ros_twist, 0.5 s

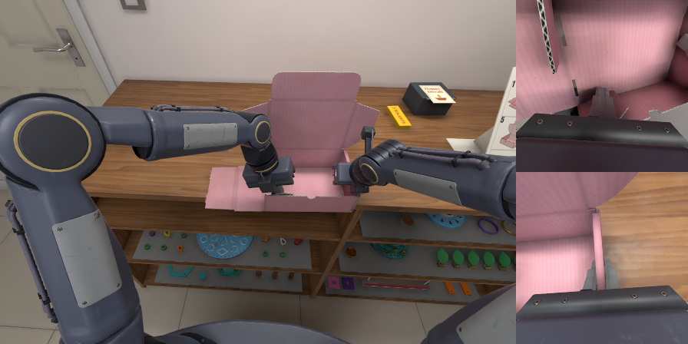R 509 -202 25, 53 3 -85, 5 -100 0, 9. L 435 -27 26, -4 -34 -94, -12 -93 34, 0. Base. Camera 51 5 548, 67 5 -74, 7 -100 0

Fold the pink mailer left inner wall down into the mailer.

right_twist: {linear: {x: 0.000, y: 0.000, z: 0.000}, angular: {x: 0.00, y: 0.00, z: 0.00}}
right_gripper: {position: 0.000}
left_twist: {linear: {x: 0.041, y: 0.076, z: 0.029}, angular: {x: -0.27, y: -0.15, z: 0.03}}
left_gripper: {position: 0.000}
cmd_vel: {linear: {x: 0.000, y: 0.000}, angular: {z: 0.000}}
